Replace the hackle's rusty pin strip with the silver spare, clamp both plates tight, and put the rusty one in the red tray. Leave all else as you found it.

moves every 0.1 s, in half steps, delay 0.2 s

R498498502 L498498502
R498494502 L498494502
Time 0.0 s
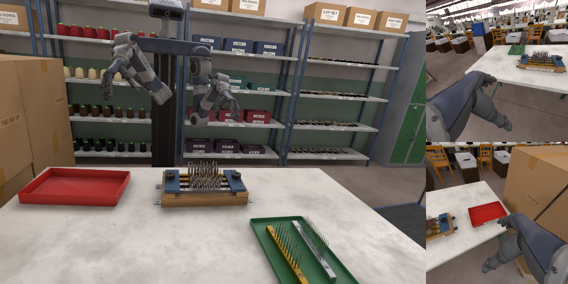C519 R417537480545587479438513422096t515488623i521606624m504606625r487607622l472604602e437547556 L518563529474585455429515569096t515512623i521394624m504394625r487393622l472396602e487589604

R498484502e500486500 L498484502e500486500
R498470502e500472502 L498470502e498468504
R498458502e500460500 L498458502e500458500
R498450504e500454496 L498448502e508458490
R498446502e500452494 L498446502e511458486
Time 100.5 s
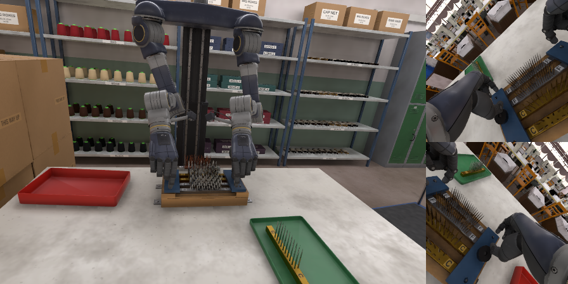C519 R473586405500600500535500406013t516531622i515575625m507543574r490540566l478539560e460550505 L523586413500600499495501600012t514468622i515425625m507456574r490460566l478461559e548553512

R523504531t503483503 L529504523t497518503
R533504517t507485502 L536504507t492520503
R536498505t509493501 L536500493t490512501
R532498507t508499501 L534500497t490504499
R519502517500498500500t506503500 L524502511500498500500t493498499
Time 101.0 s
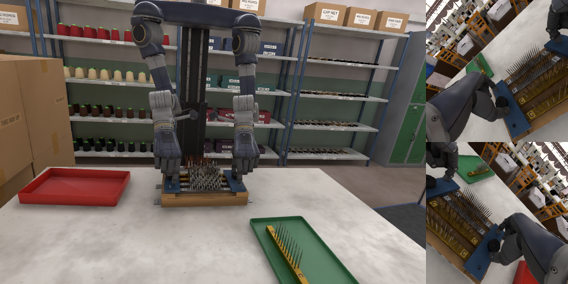C519 R475586412500600500535500406033t510511624i515575625m507543574r490540566l478539560e457552511 L527586419500600500494500600033t521489625i515425625m507456574r490460566l478461559e547555518

R489502522500482500500t501506500 L497500524500484500500t498493499
R465498519500464500500t499506499 L473498527500470498500t501492500
R460498508500452500500t498505500 L465496519500458498500
R472498501500446498500 L474498507500452500500
R488498498500464498500 L488500500500468500500
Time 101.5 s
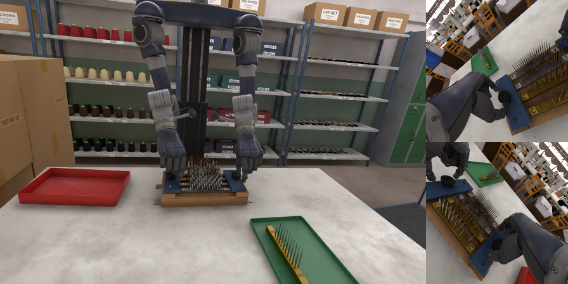C519 R475586416499600500552500414027t516517624i515575625m507543574r490540566l478539560e454553512 L528586423500600500479500598028t514483624i515425625m507456574r490460566l478461559e545556521

R498500498
R502500502500498502500
hold
hold
hold
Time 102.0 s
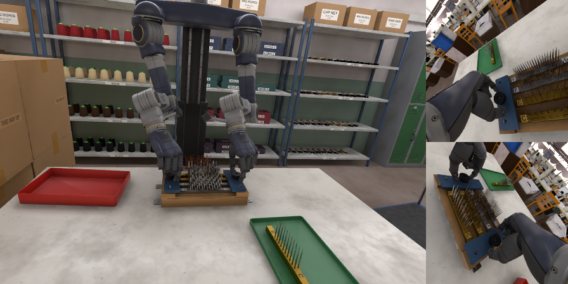C519 R473586415500600500569500428026t515519625i515575625m507543574r490540566l478539560e454553506 L526586423500600500460500592026t515482625i515425625m507456574r490460566l478461559e544555518

hold
hold
hold
R500500502
hold
L500500500
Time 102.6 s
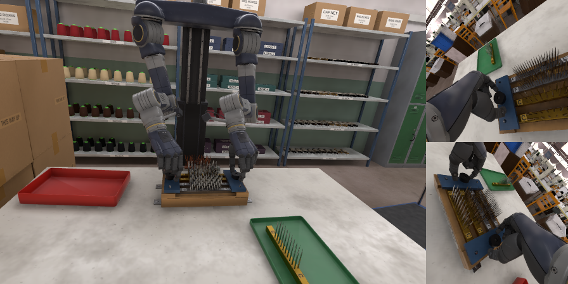C519 R473587415500600500569500427026t515519625i515575625m507543574r490540566l478539560e454553506 L525586423500600500461500592026t515482625i515425625m507456574r490460566l478461559e544555518

L500500500
R500498500
Rt500505500i500495500 Lt500496500i500504501
hold
Rt500505500i500495500 Lt500496500i500505500
Rt500505500i500495500 Lt500495500i500507500
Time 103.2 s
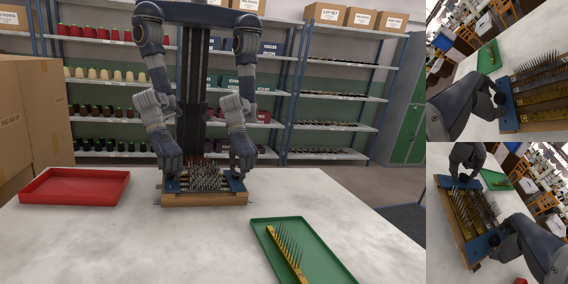C519 R473587415500600500569500427024t515519625i515574625m507543574r490540566l478539560e455553506 L525586423500600500461500592025t515481625i515426625m507456574r490460566l478461559e544555518

Rt500505500i500495500 Lt500495500i500507500m499500501
Rt500500499i500495500 Lt500495500i500506500
Rt500507498i501494499 Lt500499500i500504499
Rt501519495i502483495m500500497r500500497l501500498 Lt501488497i502514496m500500499r500500499l501500499
Rt502529490i504475490 Lt502477492i504525491m500500497r500500497l501500497
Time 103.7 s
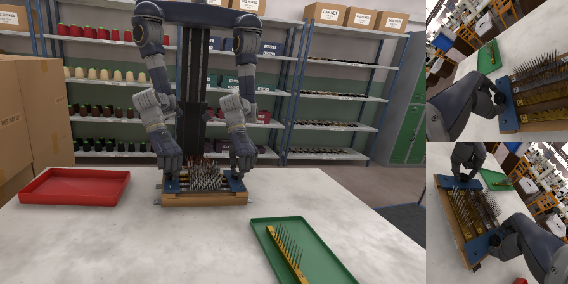C519 R473587415500600500569500427016t515524624i515567626m507543574r490540566l478539560e455553506 L526586423500600500461500592015t515475625i515433626m506456574r490460566l478461559e544555518

Rt502528491m500500497r500500497l501500497 Lt504469488i506532486
R500498502500512500500t502530489i505473489m500500497r500500497e506500508 L500498502500512500500m500500497r500500497l501500497
R500498502500534500500t502531489i505472489m500500497r500500497l501500498 L500498502500534500500t503470488i506532486m500500497r500500497l501499497
R500498502500558500500t502528490i504476490m500500497r500500497l500500498 L498498502500558500500m500500497
R500498502500578500500t503523493i501479493m500500497r500500497l500500498 L498498502500578500500m500500497r500500497l500500498
R500498502498580500500t507526491i502477491m500500497l500500498e513498531 L498498502498580502500m500500497l500500498
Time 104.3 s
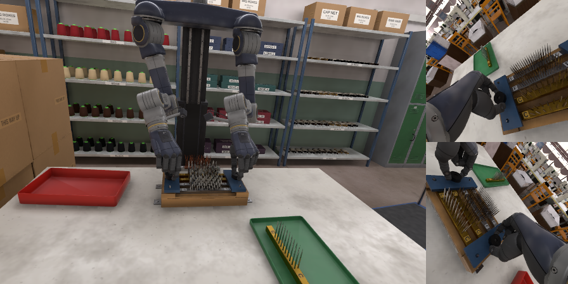C519 R473587415499600500555500416013t513527624i518566625m507544569r490540561l479539556e455553509 L526587423500600500477500597012t517473624i515435626m506456570r490460561l479461555e545556520

R498498500498568500500t509523493i503480493m500500497r500501497l500501498 L498498502498570502500t498471489m500500497r500499497
R498498500500546500500t510526491i503477491m500500497l500501498 L496496502500548500500
R498498502500522500500t513529490i503475490l500501498 L494496502500522500500t493471489m500500497l500499499
Rt513531489i504474490m500501498r499501499 L494498504
R498496502t514531489l500501499 Lm500499498r499499499l500499499
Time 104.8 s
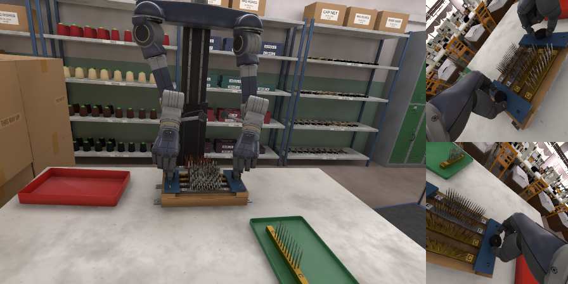C519 R473587414499600500500500400012t508527624i515564624m507544564r490541557l479540552e457553515 L526586422500600500534500594012t523472624i515435625m506456565r491459557l479460552e548555520

Rr500502499
R498498502500510500500t514531488 L494498504502512500500t491471489i506532486r499499499l500499499
R498498502500528500500 L494498504502530500500
R500498502500542500500 L494498504500542500500e527490477
R500498502500546500500 L496498504500546500500t490471488i506533485r500499500
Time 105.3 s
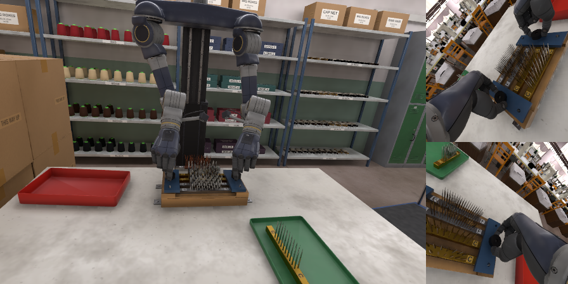C519 R473587414499600500494500400013t510527624i516564625m507545563r490543556l478542551e458553516 L526586422500600500540500592012t522472624i515435626m506455563r490458556l478459551e548555520

R500498502500534500500 L496498504500536500500
R498498502500518500500t516531488 L496498504500518500500
Lt488470488
hold
Rt518531488
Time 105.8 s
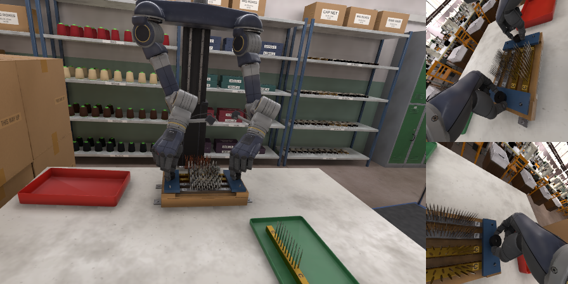C519 R473587414500600500467500406012t509527624i517564625m507545563r490543556l478542551e464550515 L526586422500600499563501578013t522472624i515435626m506455563r490458556l478458551e553553516

hold
Lt486470488i506534485
R498498504t518531487
hold
hold
R498498502
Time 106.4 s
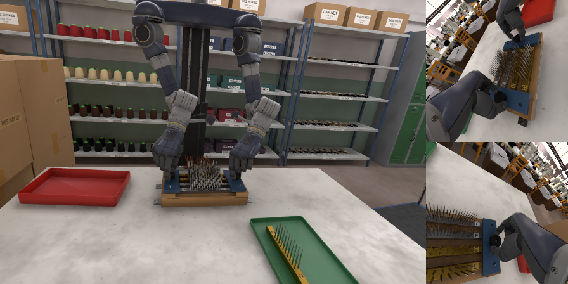C519 R473587414499600500467500406013t511527624i517565625m507545563r490543556l478542551e464550515 L526586422499600499562501578013t521472624i515434626m506455563r490457556l478458551e553553516

Lt486470488i506535484
R498498502500504500500
R498498502500516500500t516531487i503474489
R498498502500530500500
R498496502500536500500
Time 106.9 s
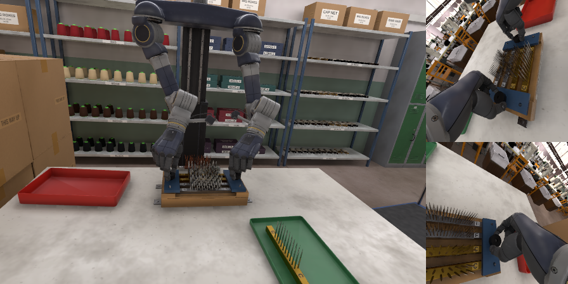C519 R473587414499600500467500406013t513527624i517565625m507545563r490543556l478542551e464550515 L525586422499600499562501578013t520473624i515434626m506455563r490457556l478458551e553553516

R500498502500534500500
R500498500500522500500
R498496502500510500500
hold
hold
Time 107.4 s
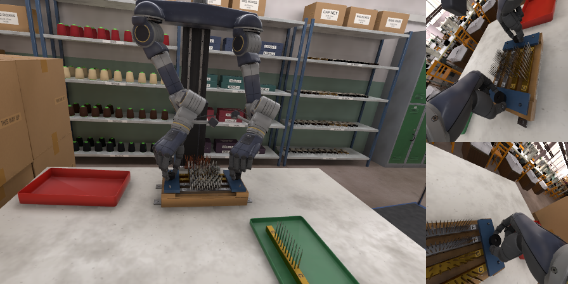C519 R473587415499600500446500416013t513527624i519565625m507545563r490543556l478542551e469547513 L525586422500600499562501578013t519473624i515434626m506455563r490457556l478458551e553553515

Rt513524492i500477491 Lt494478492i505527489
Rt505508498i500493498 Lt496492498i502510498
R498498502t500499500i501501500 Lt499501500i499499500
Rt501499500i501502500 L498498506502504500500t498502500i498498500
Rt501498500i500503500 L498498504t498503500i500497500
Rt501497500i500504500 Lt499504500i500497500
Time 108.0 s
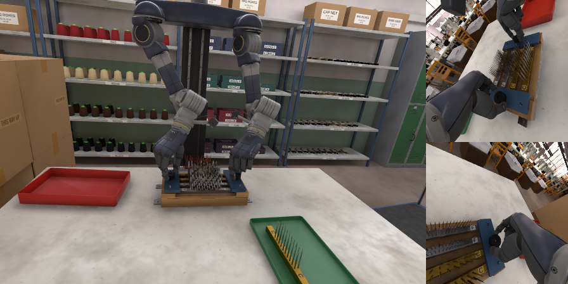C519 R473586414499600500444500417015t512525624i519566625m507545563r490543556l478542551e469547513 L526586422500600499563501578015t521474624i515433626m506455563r490457556l478458551e553553515

Rt502490500i499511500m500499505r500500503l500499501 Lt498510500i501490499m500502503r500501502l500502504
Rt502492500i498509500m500498507r500499504l501498505 Lt497508500m500502507r500502506l500501503
Ri497505500m499498507r500498507l500499504 Lt497505500i501495499m500501509r500500505l501502506
Rt501499500m499500506r499499504l500499503 Lt497501500r500501503l501501504
R500496502m500501504r499501503l500500502 L498496502i500501500m500499504r500500502l500500503
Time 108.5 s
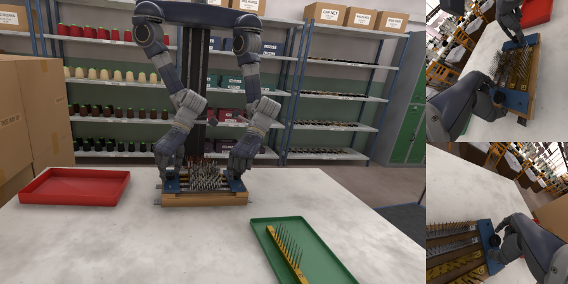C519 R473586414499600500443500418028t514517624i518576625m507543567r490542558l478540553e470547513 L526586422500600500564500577028t518483624i515423625m506457566r490459559l478460554e553553515

R500480502i499500500m500501503r500500502e512492498 L498484502r500500502l500500502
R498462504498498500500t500501500r500500502l501500502e516490501 L500470502r500500502
R499438514498492500500 L500450502m500500501r500500502
R501426528496482500500r500499501l500500502 L500432502498500500500r500500502l501500501
R500448552490462502500r500499501 L508424502494496500500r500500502
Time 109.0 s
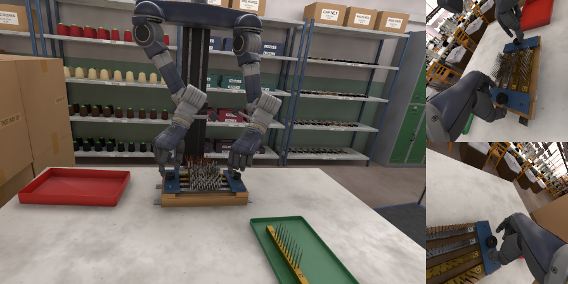C519 R473582415499600500444499417030t515516624i515577625m506543574r490541564l478540557e471546513 L526583422500600500564500577029t515484624i515422625m506456573r490459564l478461558e554553514

R497478572486446503500 L518422503490492500500r500501501
R497492572488446502500r500500501 L524432503486490499500
R498496562490454502500l501499501 L528448503484488499500
R500498554490458502500 L532460501484486501500
R506500554490460502500e319494461 L536462499482486501500
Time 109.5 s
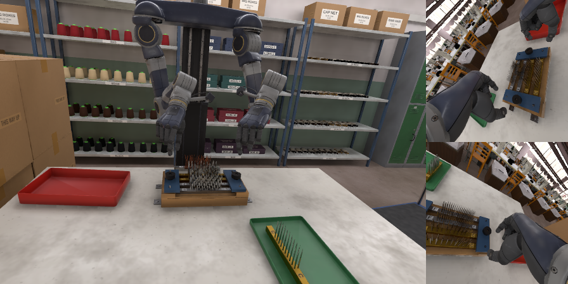C519 R473571430500599489481489402029t515516624i515577625m506543574r490540566l478540559e449555524 L530563422500600491559507581029t515484624i515422625m506456574r490460566l479461559e556551512

R521504573490456502500e339474466 L550452500474480501500
R536512594492454502500e380468485 L560442504468476501500
R552518592496470502500e454486502 L560442506468476501500
R565518575498486500500e512504502 L554450504470478501500
R564516555e534512501 L546460502476482499500
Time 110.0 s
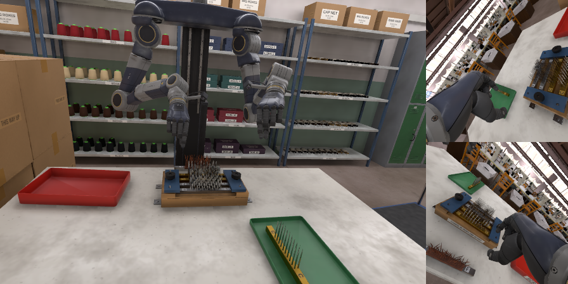C519 R479572449504598480520480404029t515516624i515577625m506543574r490540566l479539560e406552518 L543549421503595468543528586029t515484624i515422625m506456574r490460566l479461559e553554519

R552514540e538512505 L536470499482486499500
R537510527 L524478501486490499500
R521504519 L514484503490494500500
R510500512 L504490502
hold
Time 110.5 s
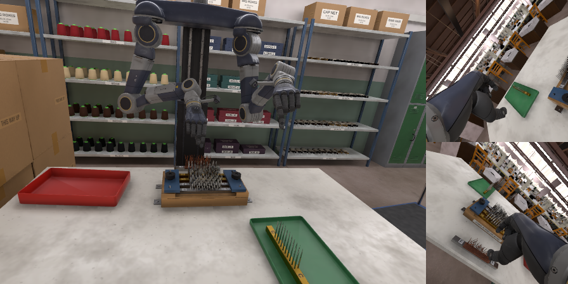C519 R494576461505598480524479405029t515516624i515577625m506543574r490540566l479539560e412554519 L554540421508587451531544584029t515484624i515422625m506456574r490460566l479461559e549555525

hold
hold
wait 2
R498502500 L498498504
hold
hold
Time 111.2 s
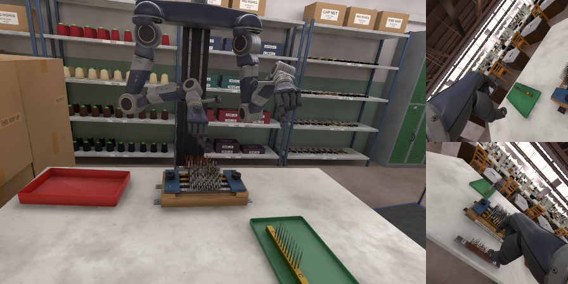C519 R494576461505598480524479405029t515516624i515577625m506543574r490540566l479539560e413555519 L554539421508587451531545584029t515484624i515422625m506456574r490460566l479461559e549556525

hold
Rt500499501i500502501m500500502
Rt500492502i501510502m499501514r500500504l500500501
Rt500482501i503519501m498513534r499502527l501498516
Rt500477499i505522498m498544546r497528551l499512539
Rt500480497i504517496m499554534r497560548l494544545
Ri503509498m500547515r499557526l493563525
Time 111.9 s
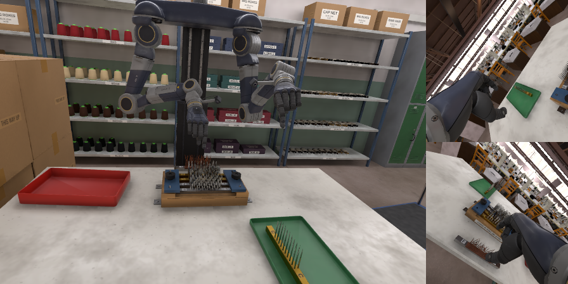C519 R494576461505598480524479405044t515508626i516589627m505545591r490539575l479537564e413555519 L554539421508587451531545584029t515484624i515422625m506456574r490460566l479461559e549556525

Rm500525502r500534505l493551502
Ri501501500m500511500r500516498l499523494
Rl500508496
hold
Rl500503499
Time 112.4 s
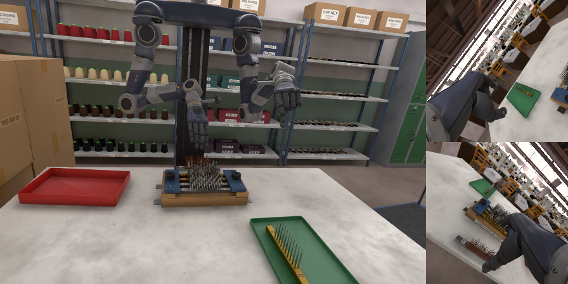C519 R494576461505598480524479405096t515488623i521606624m504606626r487604622l472601604e413555519 L554539421508587451531545584029t515484624i515422625m506456574r490460566l479461559e549556525

Rt500508501i500494501m500497499r500497500l500499501
R500504502t500516501i500485501m500488499r500488500l500492504
R500510502500498500500t500515501i500485501m500488500l500491505
R498518502500496500500t500513500i500488500m500487500r500489500l500492504
R498526502500496500500t500513500i500489500m500487500r500489500l500492503
R500534502t500514500i500489500m500488500r500488500l500489502
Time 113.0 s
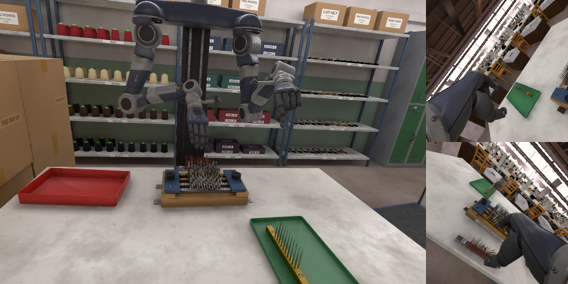C519 R494577461505598480524479405077t515502624i521592625m504596625r487596622l472597606e412555519 L554539421508587451531545584029t515484624i515422625m506456574r490460566l479461559e549556525

R500538502t500513500i500488500m500488500r500489500l500489501
R498540502t500509500i500490500m500488500r500488500l500488500
R498542502t500502500i500495500m500490500r500489500l500490500
R500540502t500502500i500497500m500495500r500495500l500495500
R500536502i500497500m500501500r500497500l500497500
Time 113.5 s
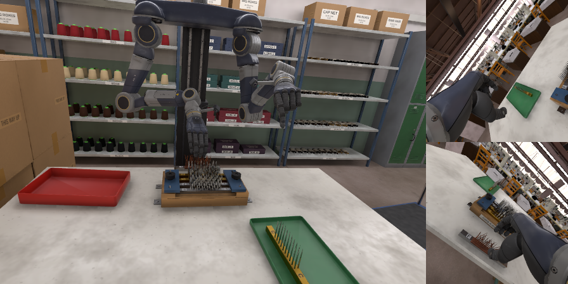C519 R494585461505598480526479406044t515519624i521576626m504579625r487581622l472582609e409554518 L554539421508587451531545584029t515484624i515422625m506456574r490460566l479461559e549556525

R498532502t501512498i500492499m500499500
R498530502t500502500i500498500m500499500
R500524502t500498500i500502500
R500518502
R500514502
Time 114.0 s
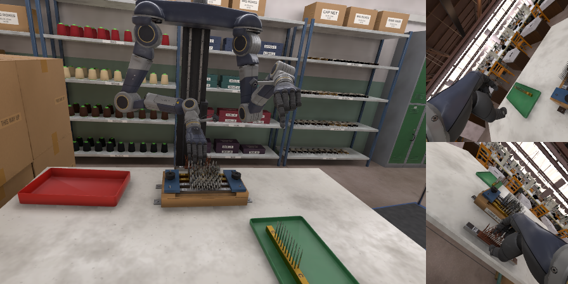C519 R494597461505598480526479406027t515528624i521567625m504572625r487572622l472574609e408553518 L554539421508587451531545584029t515484624i515422625m506456574r490460566l479461559e549556525

R498510502
R498506502
hold
Rt501499501
hold
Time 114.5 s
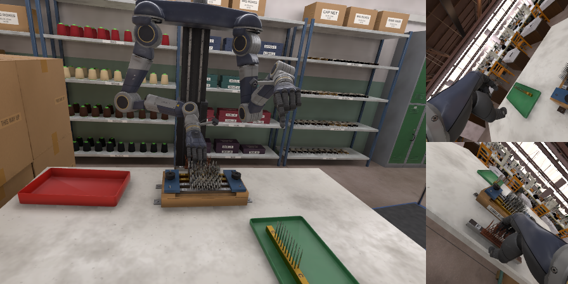C519 R494600461505598480526479406033t514523624i521571625m504572625r487572622l472574609e408553518 L554539421508587451531545584029t515484624i515422625m506456574r490460566l479461559e549556525

Rt501501501i500497500m500497500r500496500l500496500
Rt501504500i500495500m500495500r500494500l500495500
Ri500495500r500494500l501495500
R498506500498500500500t500505500i500495500m500495500r500494500l501495500
Ri500495500m500495500r500494500l500495500
R498504500t500503500i500495500m500495500r500494500l500495500
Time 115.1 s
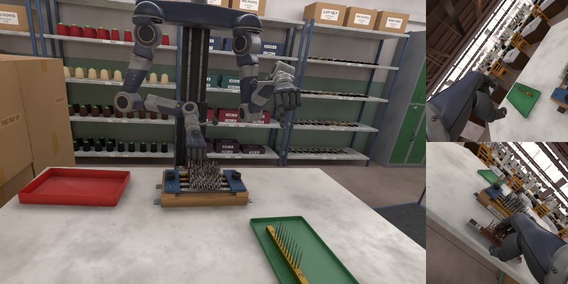C519 R494600462505598480526480406025t515526624i521566625m504567625r487566622l472569609e408553519 L554539421508587451531545584029t515484624i515422625m506456574r490460566l479461559e549556525

Rt500504500i500495500m500495500r500494500l500495500
Rt500504500i500500499m500495500r500494500l500495500
Rt500504500i500501500m500495500r500494500l500495500
Rt500499500m500495500r500499499l500495500
Rt500504499i500498500m500500499r501498499l500497500
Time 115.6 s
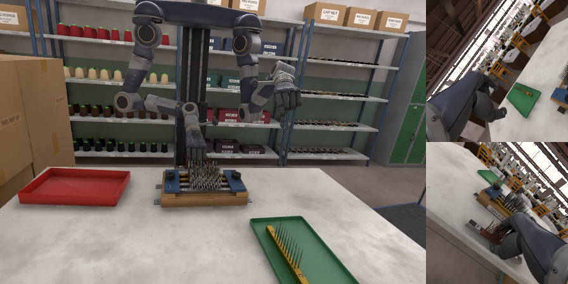C519 R494600461506598480526479406015t515531624i521562625m504559625r487557622l472560609e408553518 L554539421508587451531545584029t515484624i515422625m506456574r490460566l479461559e549556525

Rt501511497i500494498m500499498
Rt502518495i500491497m500497498
Rt501518494i500491497m500495498r500497499
Ri499490497m500494498
hold
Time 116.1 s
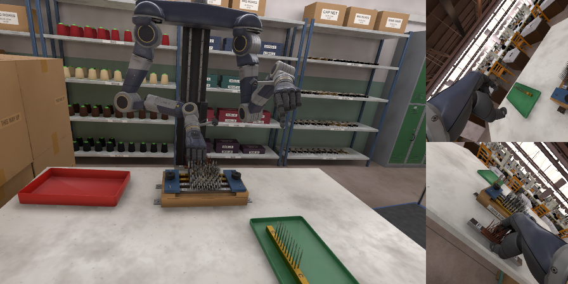C519 R494600461505598480526479406012t516533624i521561625m504559625r488557622l472557609e408553518 L554539421508587451531545584029t515484624i515422625m506456574r490460566l479461559e549556525

hold
hold
hold
hold
hold
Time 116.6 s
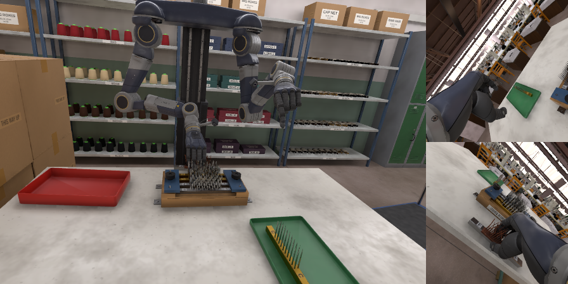C519 R494600461505598480526479406011t516534624i520561625m504559625r487556622l472557609e408553518 L554539421508587451531545584029t515484624i515422625m506456574r490460566l479461559e549556525

hold
R500498502
R500484502
R500462502
R500432502e502500496
R498406502e508502496
R496392500t499516495e520506503
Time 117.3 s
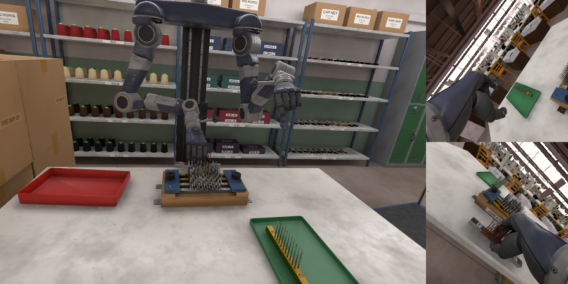C519 R494596461505598480526479406011t516534624i520561625m504558625r487556622l472557609e408553519 L554539421508587451531545584029t515484624i515422625m506456574r490460566l479461559e549556525

R490390496e528508507
R461412480500498500500e502500508
R427444461500496500500e463490513
R406472450500496500500e437478518
R396492448500496500500e427468523
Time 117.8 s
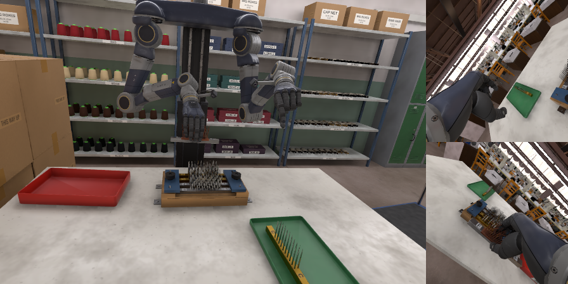C519 R488569458506598480527479406011t515533624i520560625m504558625r487556622l472557609e411554519 L555539421508587451531545584029t515484624i515422625m506456574r490460566l479461559e549556525

R394500446498496500500e427464529
R396500446498496500500e437464528
R398500448500496500500e443462520
R400502448500496500500e443458512
R398502446500496500500e440452502
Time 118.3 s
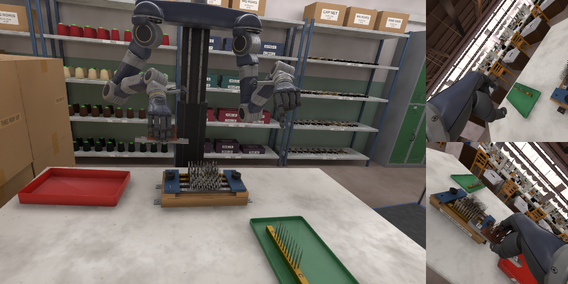C519 R463567444506598480531479407011t515533624i520560625m504558625r487556622l472557609e393546526 L554539421508587451531545584029t515484624i515422625m506456574r490460566l479461559e549556525

R396502446500496500500e436444491
R398500446500496500500e435436485
R400500446498496500500t499517494e447442486
R402500448e472468493
R408498452500498498500e496496494
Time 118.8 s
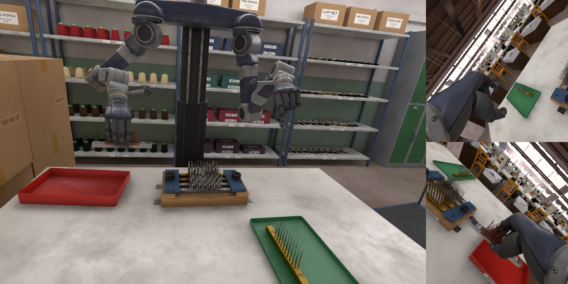C519 R432568427507598481535480409011t515533624i520560625m504558625r487556622l472557609e375531525 L554539421508587451531545584029t515484624i515422625m506456574r490460566l479461559e549555525

R421498461500496498500e504506490
R435500467e504506488
R453498476498498502500e509512486
R469498485e504508488
R482498493e500502492
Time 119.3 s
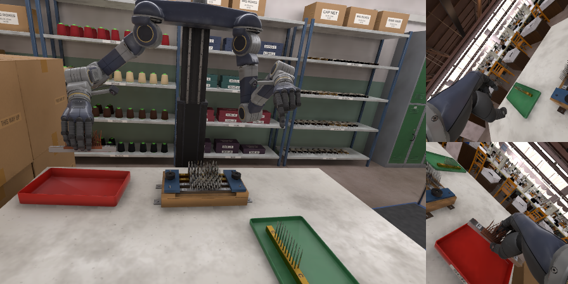C519 R411568416508598481537479410011t515533624i520560625m504558625r487556622l472557609e372527523 L554539421508587451531545584029t515484624i515422625m506456574r490460566l479461559e549556525

hold
R502498502500500500500
hold
R502500504
R502514504
R502532504500498500500
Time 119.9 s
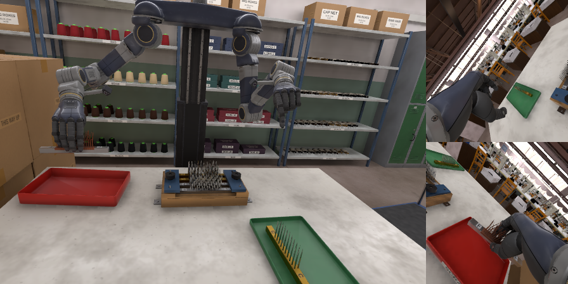C519 R406568413508598480538479410011t515533624i520560625m504558625r487556622l472557609e373528521 L554539421508587451531545584029t515484624i515422625m506456574r490460566l479461559e549556525

R502558502
R502580502
R502584504
R502576504
R500562504
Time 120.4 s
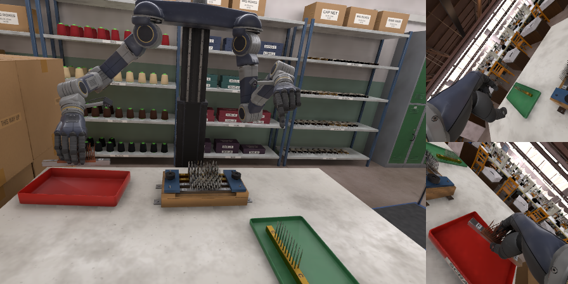C519 R406581413508598481539479410011t515533624i520560625m504558625r487556622l472557609e376533522 L554539421508587451531545584029t515484624i515422625m506456574r490460566l479461559e549556525

R500546502
R502530502
R502518502
R500510502
R502508502
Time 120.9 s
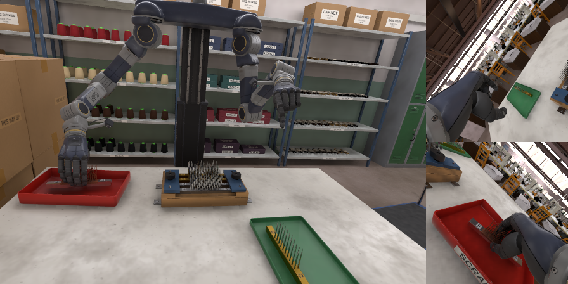C519 R406596413508598481539479410011t515533624i520560625m504558625r487556622l472557609e381537521 L554539421508587451531545584029t515484624i515422625m506456574r490460566l479461559e549556525

R502506502
hold
hold
hold
R500498502
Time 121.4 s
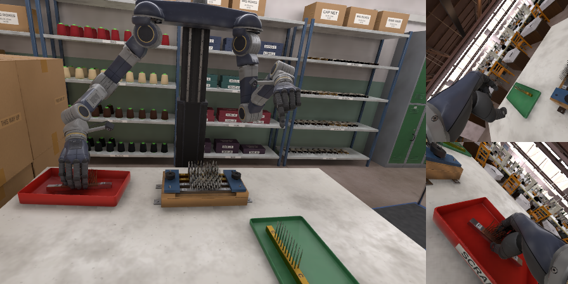C519 R406599413508598480539479410011t515533624i520560625m504558625r487556622l472557609e382538521 L554539421508587451531545584029t515484624i515422625m506456574r490460566l479461559e549556525

hold
hold
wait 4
Rt498517494i500491497r500499500
Rt499513496i500493498m501496499
R502500502t499504499i500498500m500499500r500499500
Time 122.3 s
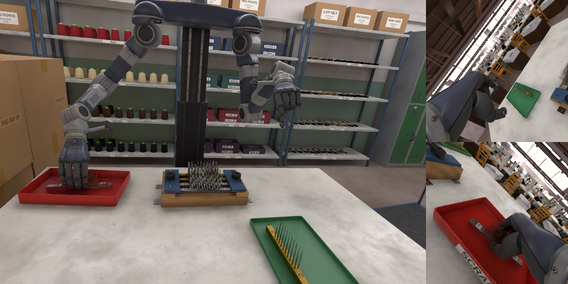C519 R406599413508598481539479410011t515533624i520560625m504558625r487556622l472557609e382538521 L554539421508587451531545584029t515484624i515422625m506456574r490460566l479461559e549556525

R502502502t500499500i500501500m500501500r500501500l500501500
R502502502500498500500t500498500i500502500m500502500r500502499l500503500
Rt500496500i500503499m500503499r500503499l500504500
Rt500495500i500503499m500504499r500504500l500505500
R500502504t500487500i500511500m500511500r500515500l500514500
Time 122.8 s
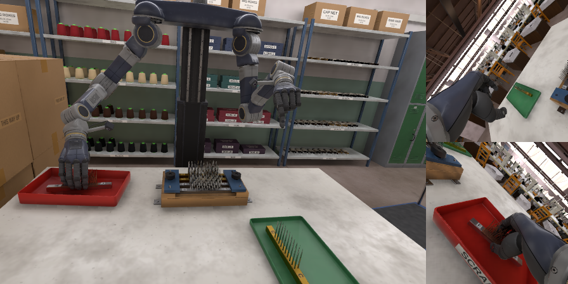C519 R406599413508598481539479410015t515532624i521563626m504560626r487558622l472559609e382538521 L554539421508587451531545584029t515484624i515422625m506456574r490460566l479461559e549556525

Rt500486500i500508500r500512500
Rt500485500r500509500l501510500
Rt500488501
Rt501490501m500501500l500502500
Rt501491502
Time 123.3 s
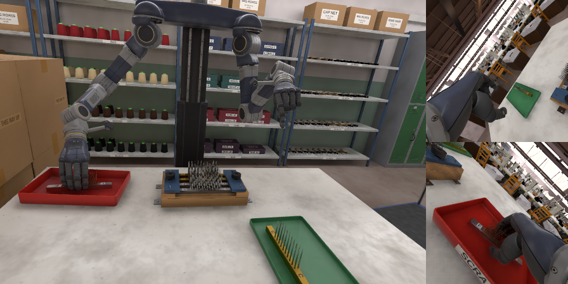C519 R406599413509598481539479410034t515523623i521572625m504572625r487572622l473574609e382538521 L554539421508587451531545584029t515484624i515422625m506456574r490460566l479461559e549556525

hold
hold
R500504504t500493501
R500488504t500494501
R500468506
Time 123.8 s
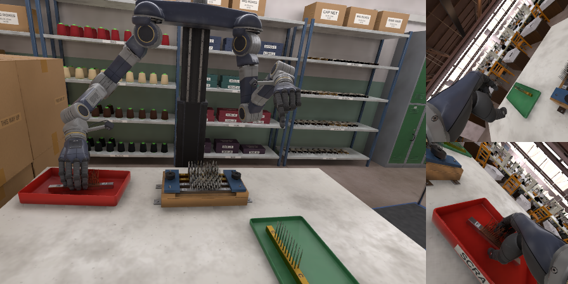C519 R406598413508598481539479410038t515519624i521572625m504572625r487572622l472575609e381538521 L554539421508587451531545584029t515484624i515422625m506456574r490460566l479461559e549556525

R498438508t500502500
R498418510t500506500
R498416510t500507500
R500430508
R498460504
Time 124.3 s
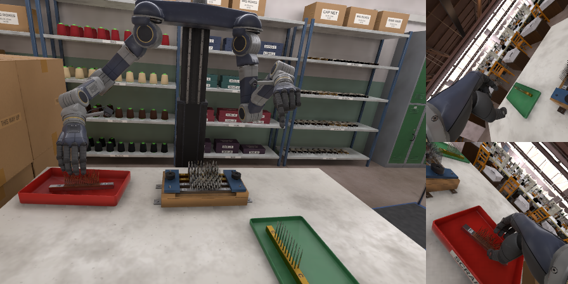C519 R406584415508598481539479411039t515518625i521572625m504572625r487572622l472575609e378534523 L554539421508587451531545584029t515484624i515422625m506456574r490460566l479461559e549556525

R500488502
hold
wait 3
R502498502
hold
R502496502
